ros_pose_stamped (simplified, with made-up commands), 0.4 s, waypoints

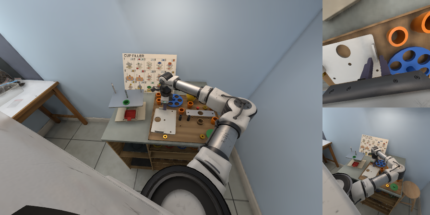R 716 219 843, 0 0 -100, 96 29 0, 20. Base. Camera 242 33 1400, 61 28 -74, 41 -91 0
pose: {position: {x: 0.7165, y: 0.2187, z: 0.8427}, orientation: {x: -0.594, y: -0.804, z: 0.001, w: 0.001}}
gripper: {position: 0.0200}
base: {forward: 0.0000, left: 0.0000, turn_left: 0.000}

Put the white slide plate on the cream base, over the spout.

pose: {position: {x: 0.7176, y: 0.2188, z: 0.8272}, orientation: {x: -0.594, y: -0.804, z: 0.000, w: 0.000}}
